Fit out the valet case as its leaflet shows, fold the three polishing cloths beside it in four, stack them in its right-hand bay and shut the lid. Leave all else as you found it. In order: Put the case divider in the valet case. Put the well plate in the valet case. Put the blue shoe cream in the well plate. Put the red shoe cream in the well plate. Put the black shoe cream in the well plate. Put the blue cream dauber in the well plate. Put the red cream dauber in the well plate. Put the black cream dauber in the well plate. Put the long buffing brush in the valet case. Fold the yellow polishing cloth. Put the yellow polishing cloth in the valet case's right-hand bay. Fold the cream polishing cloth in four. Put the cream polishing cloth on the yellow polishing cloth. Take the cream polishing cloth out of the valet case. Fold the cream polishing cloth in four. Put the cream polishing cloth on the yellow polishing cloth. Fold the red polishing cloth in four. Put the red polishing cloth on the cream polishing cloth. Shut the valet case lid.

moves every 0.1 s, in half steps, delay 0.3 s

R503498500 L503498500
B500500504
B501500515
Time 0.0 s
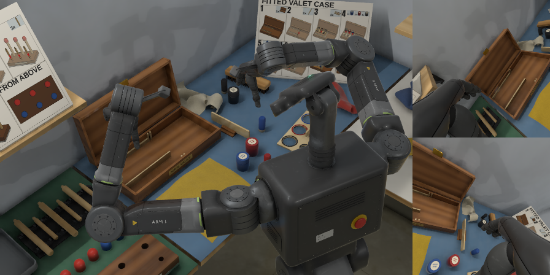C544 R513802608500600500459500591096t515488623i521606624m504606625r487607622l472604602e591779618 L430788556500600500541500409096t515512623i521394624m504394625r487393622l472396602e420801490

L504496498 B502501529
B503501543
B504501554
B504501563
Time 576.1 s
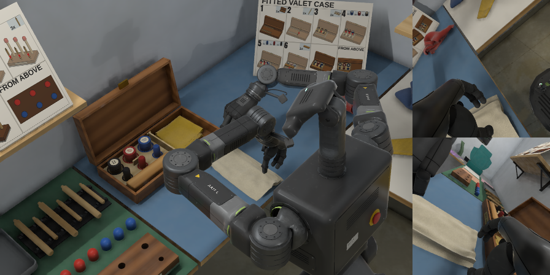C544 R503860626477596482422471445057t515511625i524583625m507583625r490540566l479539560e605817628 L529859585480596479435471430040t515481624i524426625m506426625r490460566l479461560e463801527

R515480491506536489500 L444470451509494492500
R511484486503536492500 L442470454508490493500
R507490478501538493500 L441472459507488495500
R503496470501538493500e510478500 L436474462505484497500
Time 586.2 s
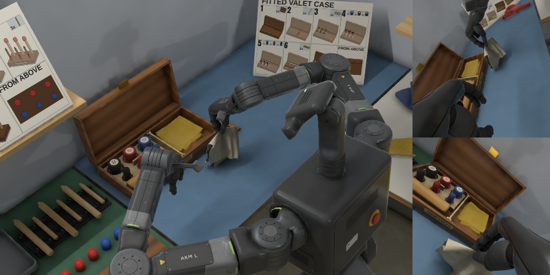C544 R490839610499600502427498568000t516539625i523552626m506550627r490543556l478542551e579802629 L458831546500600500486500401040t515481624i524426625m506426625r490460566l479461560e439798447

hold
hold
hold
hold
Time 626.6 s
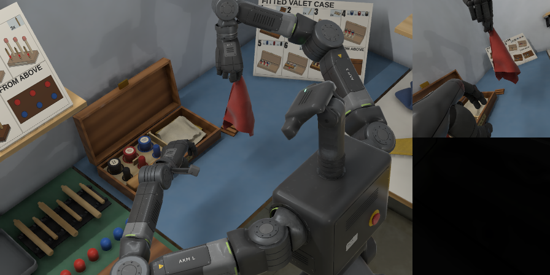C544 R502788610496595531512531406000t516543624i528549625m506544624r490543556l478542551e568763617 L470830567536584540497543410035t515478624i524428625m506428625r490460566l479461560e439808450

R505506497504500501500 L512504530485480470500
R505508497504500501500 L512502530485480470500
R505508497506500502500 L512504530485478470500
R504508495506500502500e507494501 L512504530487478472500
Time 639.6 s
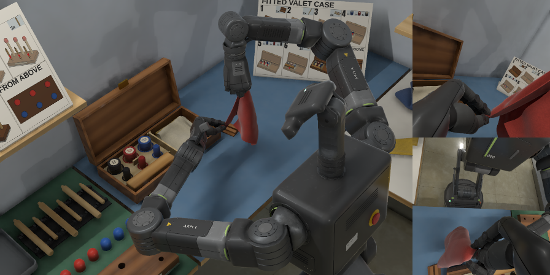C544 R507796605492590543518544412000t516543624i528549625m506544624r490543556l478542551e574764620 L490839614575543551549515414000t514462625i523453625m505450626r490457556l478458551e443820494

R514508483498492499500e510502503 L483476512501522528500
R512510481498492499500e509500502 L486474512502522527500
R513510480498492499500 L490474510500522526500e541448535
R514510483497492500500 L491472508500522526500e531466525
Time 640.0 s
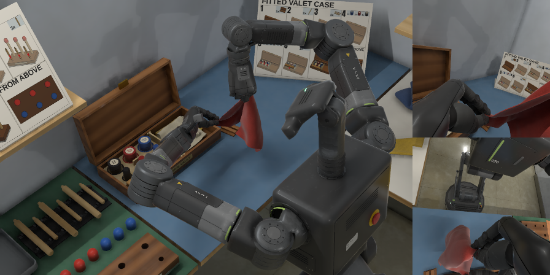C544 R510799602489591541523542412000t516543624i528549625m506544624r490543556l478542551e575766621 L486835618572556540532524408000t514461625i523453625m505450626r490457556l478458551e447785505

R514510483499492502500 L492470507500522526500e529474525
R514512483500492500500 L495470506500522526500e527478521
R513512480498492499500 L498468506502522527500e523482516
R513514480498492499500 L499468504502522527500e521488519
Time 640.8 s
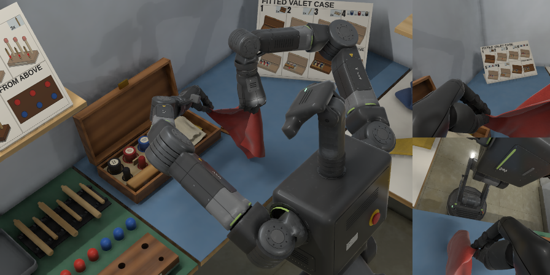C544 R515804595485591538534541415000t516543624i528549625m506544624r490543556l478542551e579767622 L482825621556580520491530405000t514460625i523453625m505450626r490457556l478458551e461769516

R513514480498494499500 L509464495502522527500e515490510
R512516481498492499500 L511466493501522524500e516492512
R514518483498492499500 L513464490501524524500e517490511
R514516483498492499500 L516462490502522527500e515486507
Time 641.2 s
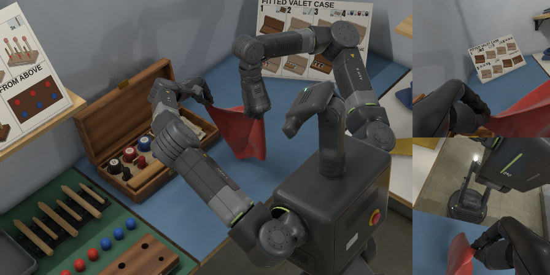C544 R518808591483592535539539416000t516543624i528549625m506544624r490543556l478542551e580769623 L483818621543589513471527408000t514460625i523453625m505450626r490457556l478458551e464766518

R512518481498492499500 L520464488502522527500e515486504
R512516481500492500500 L520466485501522524500e515486504
R512516481500492500500 L518470484501522521500e513488503
R510514485498494499500 L518472484501518521500e508488499
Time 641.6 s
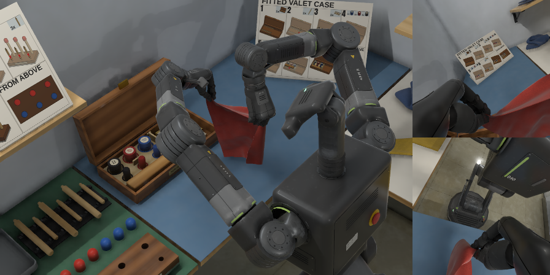C544 R520812588482593534543538418000t516543624i528549625m506544624r490543556l478542551e581771624 L485812619527596508452521415000t514460625i524453625m505450626r490457556l478458551e468763519

R508512486498496499500 L517478485502514517500e506490499
R509510489498496499500 L514482488500512513500e510492500
R506506492 L511484489500510510500e509492502
R503504492500498500500 L509488492501508508500
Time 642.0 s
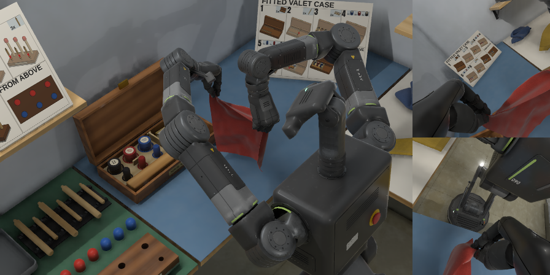C544 R522816585481593532548537420000t516543624i528549625m506544624r490543556l478542551e582772625 L488806616512599506438513423000t514460625i524453625m505450626r490457556l478458551e470760519

L505492494
R501500496 L502496494
hold
hold
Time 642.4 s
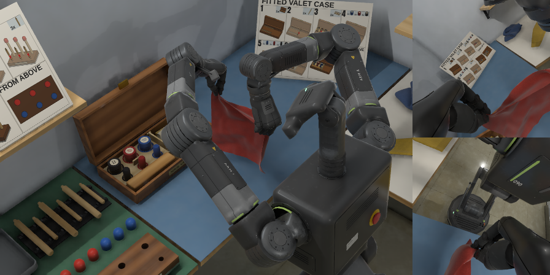C544 R523817584480593531549537421000t516543624i528549625m506544624r490543556l478542551e582773625 L490804615506600506432509427000t515459625i524453625m505450626r490457556l478458551e471758519

hold
hold
hold
L500498497
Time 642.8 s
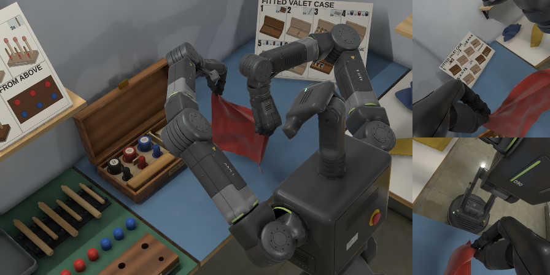C544 R523817584480593531549537421000t516543624i528549625m506544624r490543556l478542551e582773625 L490804615506600506432509427000t515459625i524453625m505450626r490457556l478458551e472758519

hold
R498496496
R497496495
hold
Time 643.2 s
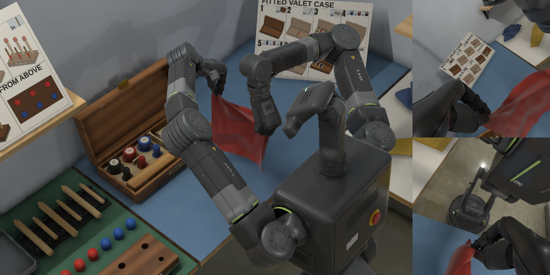C544 R523817584480593531549537421000t516543624i528549625m506544624r490543556l478542551e582773625 L490804615506600506432509427000t515459625i524453625m505450626r490457556l478458551e472758519

hold
hold
hold
hold
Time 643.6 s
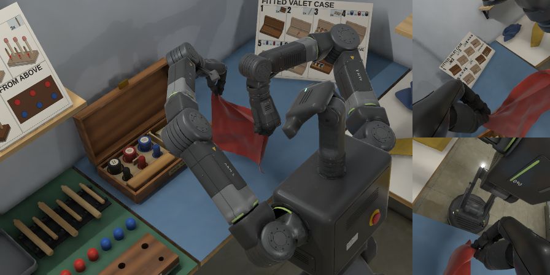C544 R523817584480593531549537421000t516543624i528549625m506544624r490543556l478542551e581773625 L490804615506600506432509427000t515459625i524453625m505450626r490457556l478458551e472758519

hold
hold
hold
hold
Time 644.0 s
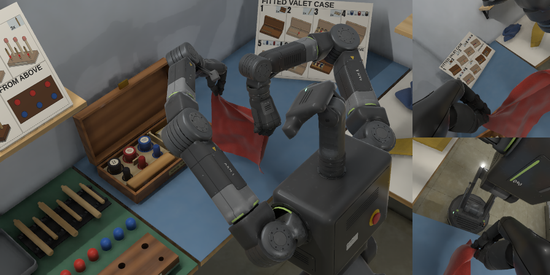C544 R523817584480593531549537421000t516543624i528549625m506544624r490543556l478542551e581773625 L490804615506600506432509427000t515459625i524453625m505450626r490457556l478458551e472758519

hold
hold
hold
hold
R498506499500498500500 L498502499
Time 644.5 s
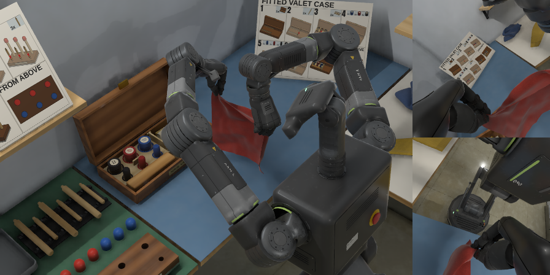C544 R523817584480593531549537421000t516543624i528549625m506544624r490543556l478542551e581773625 L490804615506600506432509427000t515459625i524453625m505450626r490457556l478458551e472758519

R496514502 L496508499
R491524505 L493514502501500498500
R487530507498498499500 L490518503502500497500
R485538506497496498500 L488526503505500497500
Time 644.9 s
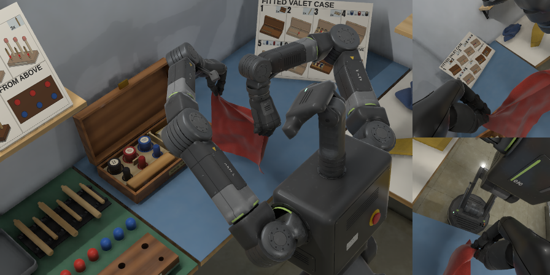C544 R523818584480593531550537422000t516543624i528549625m506544624r490543556l478542551e581773625 L490804615506600506432509427000t515459625i524453625m505450626r490457556l478458551e472758519

R485544506497494498500 L487530500505500497500
R487544500498494499500 L488534496505500497500
R488540493496492499500e486518502 L489534491505500497500
R485538483496490499500 L486538482504500495500
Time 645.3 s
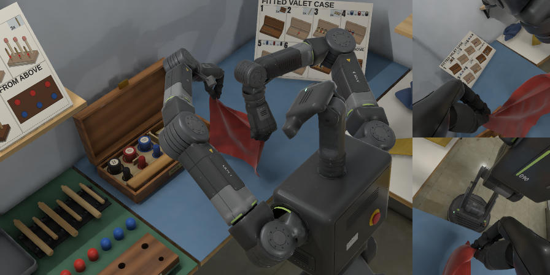C544 R520825586481594529552535422000t516543624i528549625m506544624r490543556l478542551e579777626 L488809616508599508432512427000t515459625i524453625m505450626r490457556l478458551e469761520

R480536477497490498500 L478538473504500495500
R475536470497490498500 L473536469
R474536472495490496500 L473536469504500498500
R477536474495490496500 L475536470504500498500
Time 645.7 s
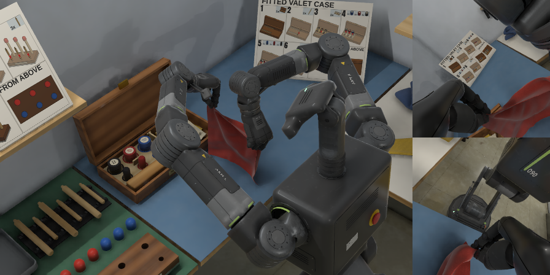C544 R517835585480595525557532424000t516543624i528549625m506544624r490543556l478542551e576782626 L485818614511599511433516428000t515459625i524453625m505450626r490457556l478458551e464765517

R480534474497490498500 L475534470502500497500
R480534474497490498500 L473534469502500497500
R480534477497492498500e466516488 L475534467
R482530478495492496500e469514488 L473532469502500497500
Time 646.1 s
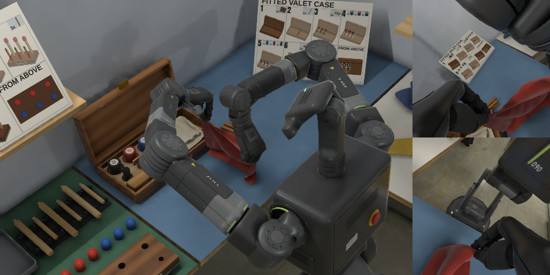C544 R512843579481596521563528428000t516543624i528549625m506544624r490543556l478542551e567786625 L480826609513598514433519428000t515459625i524453625m505450626r490457556l478458551e457768511

R482530478495492496500 L473532469
R482530478495492496500 L475532467502500497500
R482528481497492498500 L475532467
R482528481497490498500 L473530469503500500500
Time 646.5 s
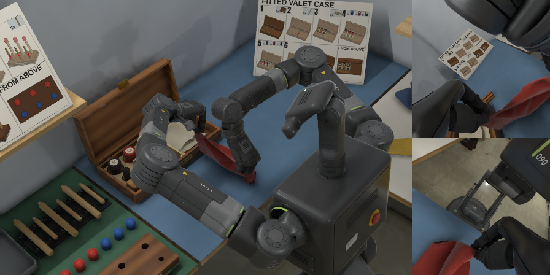C544 R507850574482597517568525431000t516543624i528549625m506544624r490543556l478542551e560790623 L474833603515598516434522428000t515459625i524453625m505450626r490457556l478458551e451773505

R482528478497490498500 L472530468503500500500
R482524478498492496500 L473528469502502497500
R483522479497492495500 L473528469
R485522480495490496500 L472528468501500498500
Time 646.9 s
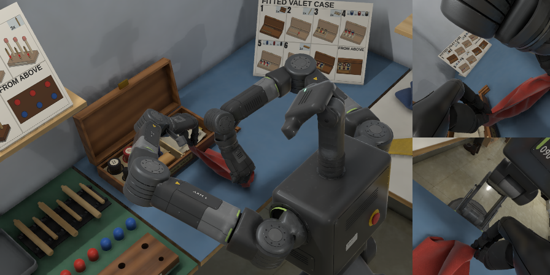C544 R503856570484598513573521435000t516543624i528549625m506544624r490543556l478542551e553795620 L468840596516597517434524429000t515459625i524453625m505450626r490457556l478458551e447778499

R484520482495488496500 L472528468503500500500
R484518482498490496500e470510479 L473528466504500498500
R485516480498490496500e470508477 L473528466
R485514480497490495500e473510476 L470528467501500498500
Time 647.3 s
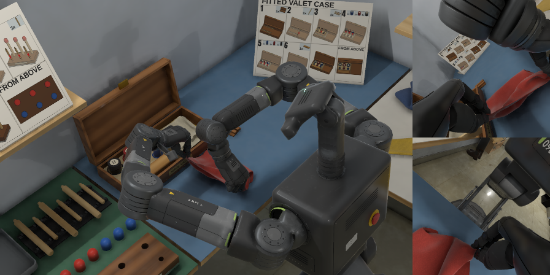C544 R499862566486599510578517440000t516543624i528549625m506544624r490543556l478542551e547799616 L462847590518597519434526429000t515459625i524453625m505450626r490457556l478458551e443783493

R482510481495490496500 L472524468501500498500
R482512481497490495500 L472526468502500497500
R482510478497488495500 L472526468
R482508478497488495500 L470524467501500498500
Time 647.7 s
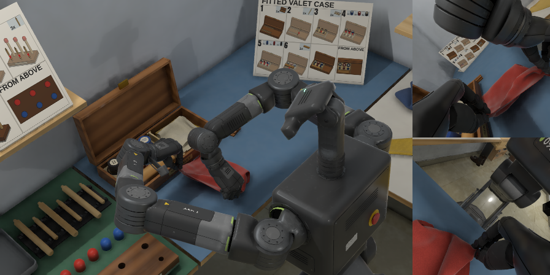C544 R496865562490599507583512446000t516543624i528549625m506544624r490543556l478542551e541801611 L456853583519596521434528430000t515459625i524453625m505450626r490457556l478458551e440788487

R480504477497490495500 L472524468502500497500
R479502476496490492500 L470522467
R477502474496488492500 L473524466502500497500
R480502477497490495500e473522463 L475520470
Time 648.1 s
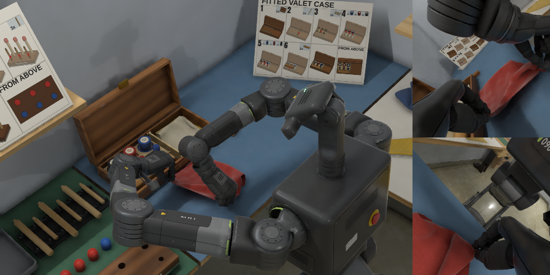C544 R491867557493600503587507452000t516543624i527549625m506544624r490543556l478542551e535804605 L449859576521595522435530430000t515459625i524453625m505450626r490457556l478458551e438793481

R484500482498492496500e479524468 L479516476503500500500
R490498487498494496500 L485510483503500500500
R493498489 L491506488
R498498493498498499500 L496502492
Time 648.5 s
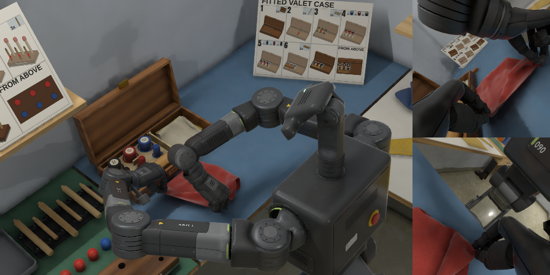C544 R487868552498600500591501459000t516543624i527549625m506544624r490543556l478542551e528807597 L443864569523594524436533431000t515459625i524453625m505450626r490457556l478458551e437798476

L500498497500500500500
hold
hold
hold
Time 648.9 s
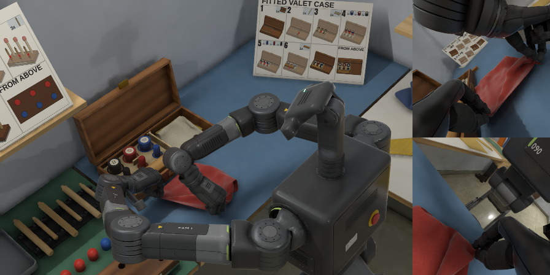C544 R485868550500600499592499461000t516543624i527549625m506544624r490543556l478542551e526809593 L441865567523594525436534431000t515459625i524453625m505450626r490457556l478458551e437800474

hold
R505498504 L503498502
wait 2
L503496500
L503496500
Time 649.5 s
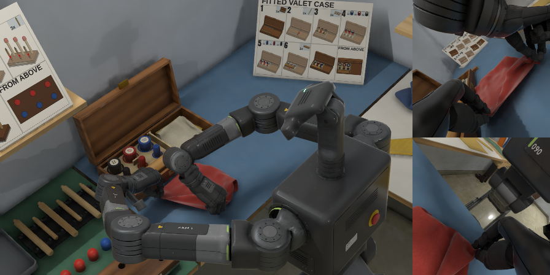C544 R485868551500600499592499461000t516543624i527549625m506544624r490543556l478542551e526809593 L441865567523594525436534431000t515459625i524453625m505450626r490457556l478458551e437800474

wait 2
R502498497 L501498498
R501498493 L501498496499500502500
R497498488 L501498493
R495498483 L501498493498500503500
R493498479 L500500490496500505500
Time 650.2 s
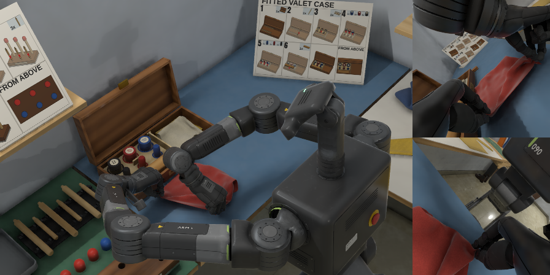C544 R485868550500600499592499461000t516543624i527549625m506544624r490543556l478542551e526809593 L441865567523594525436534431000t515459625i524453625m505450626r490457556l478458551e437800474

R493498477 L499500489495500503500
R493498474 L498500486495500503500
R491498473 L498500486496500505500
R491498473 L497500488496502505500
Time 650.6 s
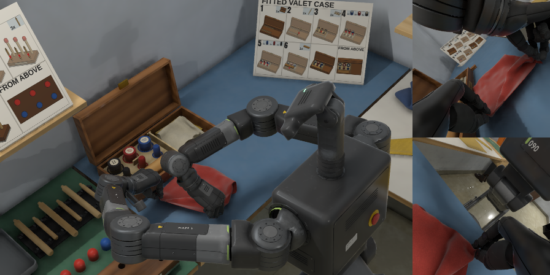C544 R483868546501600499592499461000t516543624i527549625m506544624r490543556l478542551e524810591 L441866565521595523435531430000t515459625i524453625m505450626r490457556l478458551e437799473

R491498475 L497500488496500505500
R493500479 L500500490496500502500
R495498481 L500500490496500502500
R497498485 L501500493
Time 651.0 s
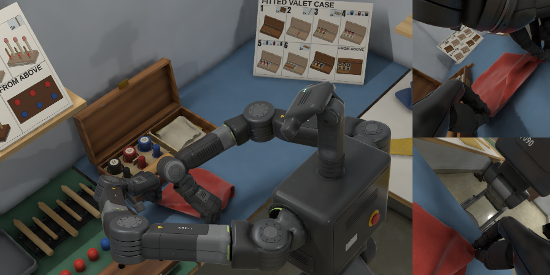C544 R481868541501600499592499461000t516543624i527549625m506544624r490543556l478542551e522811586 L440866563518596520434527430000t515459625i524453625m505450626r490457556l478458551e437797472

R497498490e493492487 L501498496498500503500
Re495492493
Le500496503
L503498500
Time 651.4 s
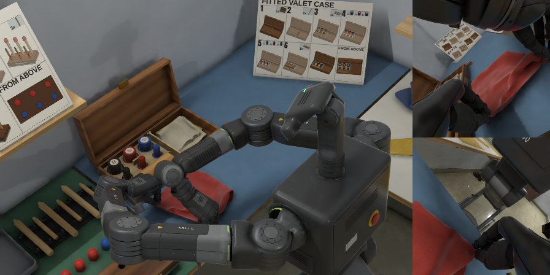C544 R479868537501600499592499461000t516543624i527549625m506544624r490543556l478542551e520811582 L439867561517597518434525429000t515459625i524453625m505450626r490457556l478458551e437796471

hold
hold
hold
R501498498i492487494m498490493 L503498500
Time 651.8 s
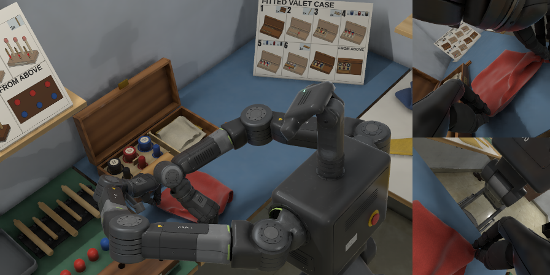C544 R479868537500600499592499461000t516543624i527549625m506544624r490543556l478542551e520810581 L439867561516597517434524429000t515459625i524453625m505450626r490457556l478458551e437795471

R502498497t501515493i495495498m499499497r500499502l500499501
R502498497t500491500i498512501m502517501r500499503l501498505
R501498496500502500500t500477501i501521500m502529502r500498508
R499498494t500475501i500524499m501524502r500499505l500499507
R499500494t500479500i499515499m499517500
R499500494502502501500t500490499i499508499r500500502l500499502
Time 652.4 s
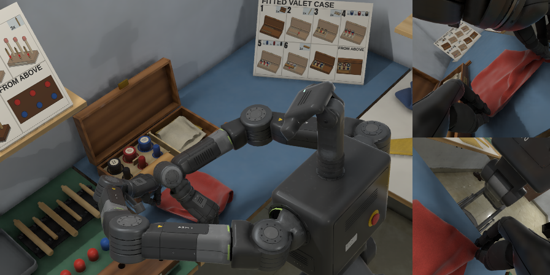C544 R479868537500600499592499461000t515544623i525554626m506549624r490542558l478540553e519810581 L439867560516597517434524429000t515459625i524453625m505450626r490457556l478458551e437795471

R499500494t500496500i499502500r500500502l501500501
R501498496500502500500i500501500r500500502
R501498496r500500502
R501498496500502500500
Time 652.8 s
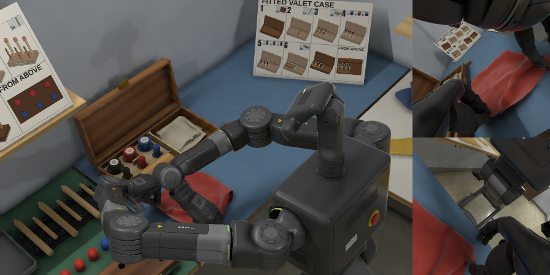C544 R478869535500600499592499460044t515517624i524576625m507576625r490541563l478539559e519810580 L439867560516597517434524429000t515459625i524453625m505450626r490457556l478458551e437795471

hold
hold
hold
R503494500499502502500
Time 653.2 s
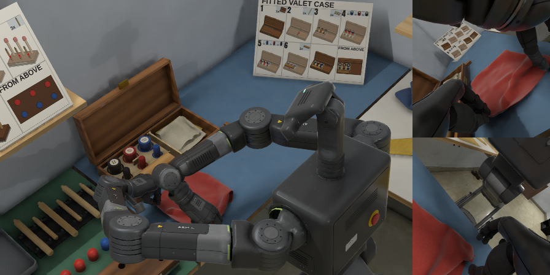C544 R478869534501600500591499459046t515516624i524577625m506577625r490541566l479539560e519810579 L439867560516597517434524429000t515459625i524453625m505450626r490457556l478458551e437795471

R503486500499506502500
R504476498500510500500
R506470499500512500500
R507468498500512500500
R505468497500512500500
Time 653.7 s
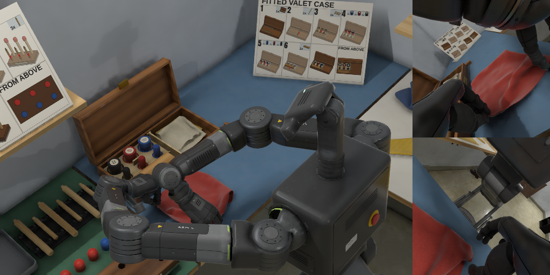C544 R478868534500600499590500457046t515516624i524577625m506577625r490541566l479539560e519810580 L439867560516597517434524429000t515459625i524453625m505450626r490457556l478458551e437795471

R504474498500510500500
R503482500500508500500
R503490500
hold
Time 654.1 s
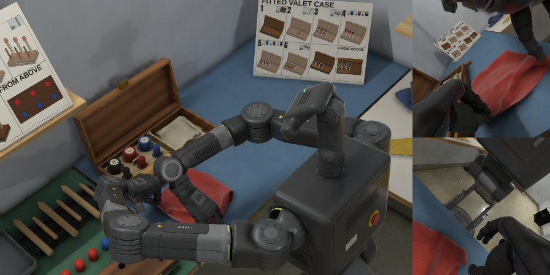C544 R478862534500600500586500449046t515516624i524577625m506577625r490541566l479539560e520808582 L439867560516597517434524429000t515459625i524453625m505450626r490457556l478458551e437795471

hold
hold
R503498502500506500500t500498500i500503500m500502500
R502500504500512500500
R502500507499518502500i500502500m500502500
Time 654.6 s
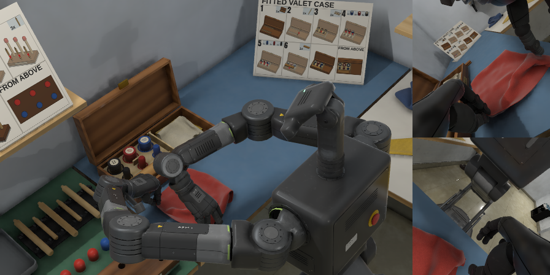C544 R478860534500600500584499446046t515516624i524577625m506577625r490541566l479539560e520807583 L439867560516597517434524429000t515459625i524453625m505450626r490457556l478458551e437795471

R502500507499522502500e511498521
R501500508500530500500
R499502512500536500500
R500502513500538500500
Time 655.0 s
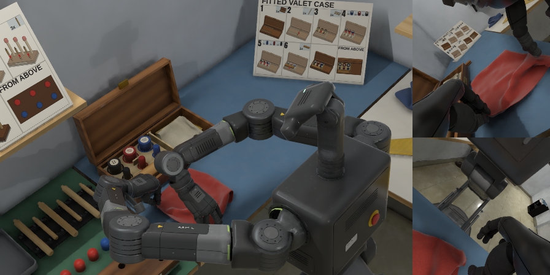C544 R478860534500600499580499440050t515515624i524579625m507579625r490541566l479539560e521808585 L439867560516597517434524429000t515459625i524453625m505450626r490457556l478458551e437795471

R500502513499538502500
R500502513497536500500
R500502513498538499500e522500533
R499502512500538500500
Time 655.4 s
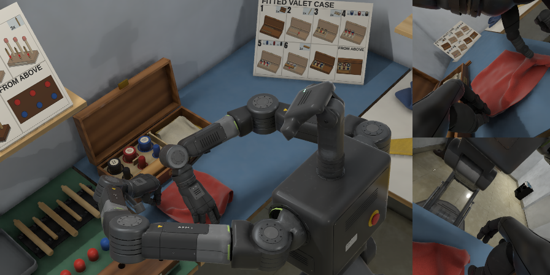C544 R478861536500600500563500422050t515514624i524579625m507579625r490541566l479539560e525808592 L439867560516597517434524429000t515459625i524453625m505450626r490457556l478458551e437795471

R499502512499538502500
R501502511499536502500
R500502513500538500500
R500502513500538500500
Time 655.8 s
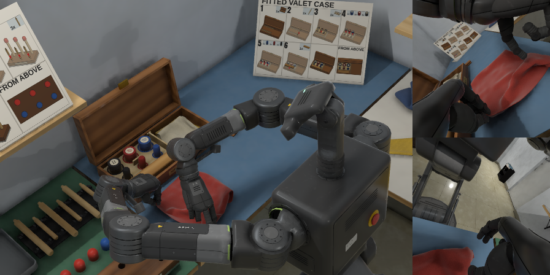C544 R477862539500600499539499408050t515514624i524579625m507579625r490541566l479539560e530808599 L439867560516597517434524429000t515459625i524453625m505450626r490457556l478458551e437795471

R499502512499538502500e527494527
R499502512499538502500
R500500513500538500500
R501502511500536500500
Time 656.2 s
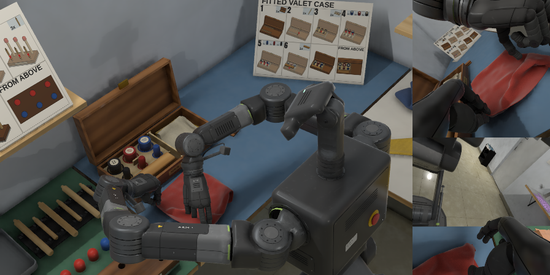C544 R476862541500600499513499401050t515514624i524579625m507579625r490541566l479539560e535809605 L439867560516597517434524429000t515459625i524453625m505450626r490457556l478458551e437795471

R499502512499538502500
R499502512499538502500e522486520
R500502513500538500500e519480518
R500500513500536500500e518478516
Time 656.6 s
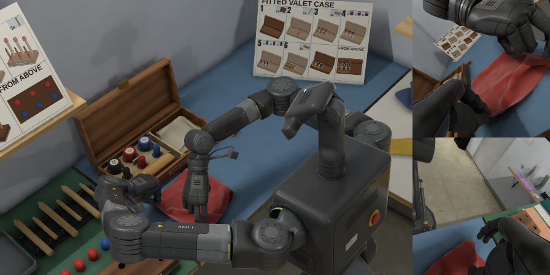C544 R476863544499600499486499401050t515514624i524579625m507579625r490541566l479539560e541808610 L439867560516597517434524429000t515459625i524453625m505450626r490457556l478458551e437795471

R500502510499536502500
R500502510500534500500
R501500508500528500500
R502498507500520500500
